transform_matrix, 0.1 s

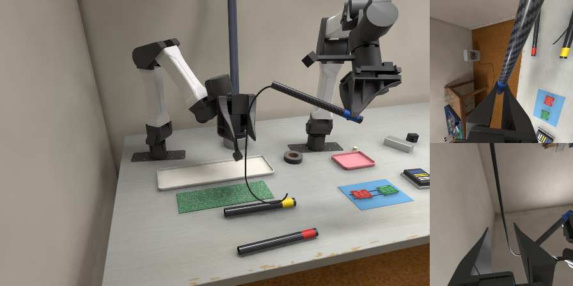R 399 -36 1028, 97 13 18, -12 99 -5, 48. L 459 180 1103, 63 -7 -77, -77 3 -64, 15. Camera 989 -134 1325, -89 4 -46, 6 100 -3
right matrix: 0.189 -0.123 0.974 0.399 -0.024 0.991 0.130 -0.036 -0.982 -0.048 0.185 1.028; gripper: 0.048
left matrix: -0.063 -0.770 0.635 0.459 -0.997 0.025 -0.069 0.180 0.037 -0.637 -0.770 1.103; gripper: 0.015

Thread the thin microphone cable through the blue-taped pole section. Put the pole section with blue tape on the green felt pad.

right matrix: 0.207 -0.123 0.971 0.408 0.027 0.992 0.120 -0.030 -0.978 0.001 0.209 1.018; gripper: 0.008
left matrix: -0.065 -0.770 0.635 0.459 -0.997 0.027 -0.070 0.180 0.037 -0.638 -0.769 1.102; gripper: 0.005
